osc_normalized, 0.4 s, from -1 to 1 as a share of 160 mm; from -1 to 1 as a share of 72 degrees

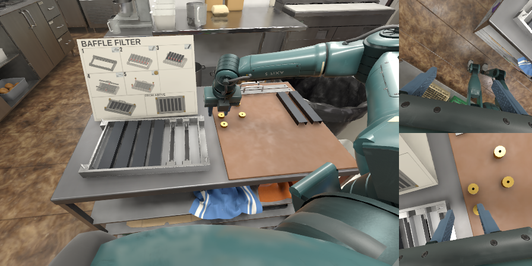R 500 -350 80, 31 -15 -94, -43 -90 0, 46. L 337 277 239, 0 1 -100, 0 -100 -1, 110. Base. Head -30 46. Camera 99 -40 492, 60 -35 -72, -50 -87 0

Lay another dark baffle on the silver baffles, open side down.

[-0.072, -0.612, 0.001, -0.003, 0.003, 0.006, 0.16, 0.000, 0.000, 0.000, 0.000, 0.000, 0.000, -1.00, 0.000, 0.000, 0.000, 0.000, 0.000]
